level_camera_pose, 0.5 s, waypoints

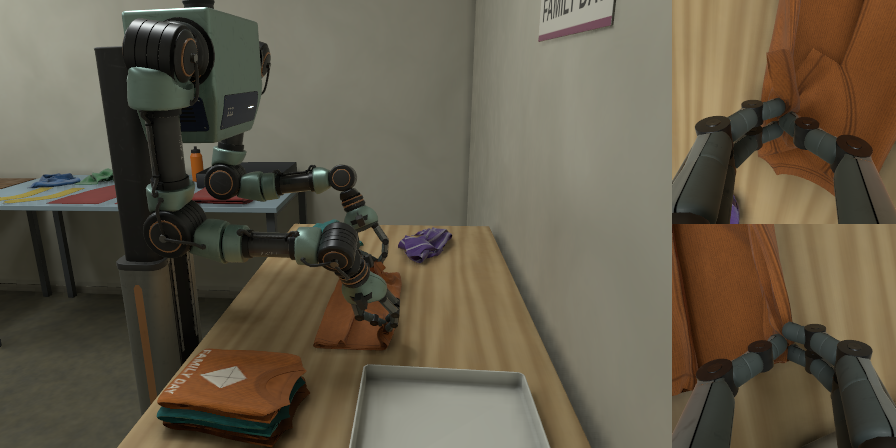R 87 510 1006, 40 85 35, 91 -31 -29, 0, tips 0 -6 144, 12 7 145, -12 8 146. L 94 479 1300, 36 91 -23, -93 37 0, 0, tips 0 4 142, 12 -7 145, -12 -8 145. Base. Camera 565, -1 28 96, 100 3 0
R522628501540585535591469471000t500500500i500500500m500500500 L524620575536591477407537500000t500500500i500500500m500500500 B500500500

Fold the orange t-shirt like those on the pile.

R519630502548581534587462468000t500507497i500496498m500492497 L516628576545586475411544489000t500484491i500516492m500515493
